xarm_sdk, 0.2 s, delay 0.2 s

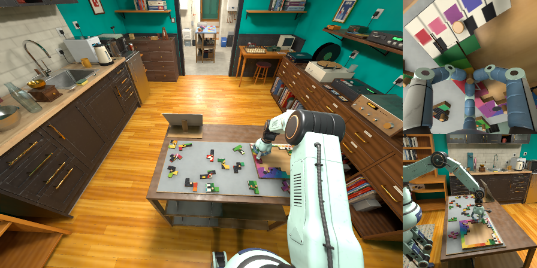R 575 -148 830, -2 0 -100, -87 -50 1, 14, tips 0 -15 132, 13 8 132, -12 7 132. Base. Camera 50 212 1563, 70 2 -72, 3 -100 0
arm.set_servo_cartesian([574.8, -148.0, 829.5, 179.2, 0.5, -60.1])
arm.set_gripper_position(84)
arm.move_thumb(0.0, -15.3, 131.6)
arm.move_index(13.2, 7.8, 131.5)
arm.move_middle(-12.4, 7.1, 132.0)
base.move(0.0, 0.0, 0.0)

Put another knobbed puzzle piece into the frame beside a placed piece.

arm.set_servo_cartesian([574.9, -148.0, 833.5, 179.2, 0.5, -60.1])
arm.set_gripper_position(156)
arm.move_thumb(0.0, -20.3, 132.7)
arm.move_index(18.2, 10.8, 132.5)
arm.move_middle(-18.4, 10.1, 133.0)
base.move(0.0, -0.2, 0.0)
